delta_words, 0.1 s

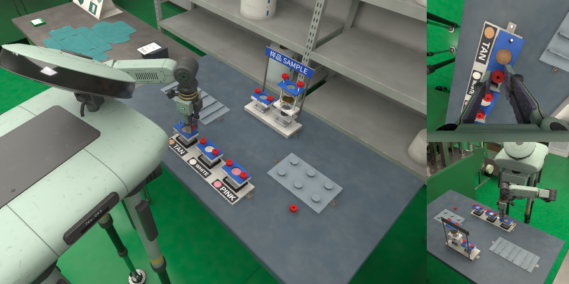R -86 784 814, 0 100 0, 46 0 89, 24. Base. Camera 899, 0 73 68, 100 0 0

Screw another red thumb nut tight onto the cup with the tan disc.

R down 1 tipaway 0 close 8
